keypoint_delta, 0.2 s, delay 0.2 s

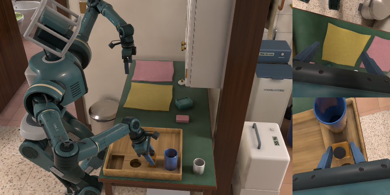R 8 1048 987, 42 91 -5, -11 -1 -99, 46. L -112 887 1517, 0 100 0, 10 0 99, 110. Base. Camera 1116, -1 59 81, 100 2 0

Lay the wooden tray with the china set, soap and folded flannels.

R497478500500500500500500500 L500500500 B500500500
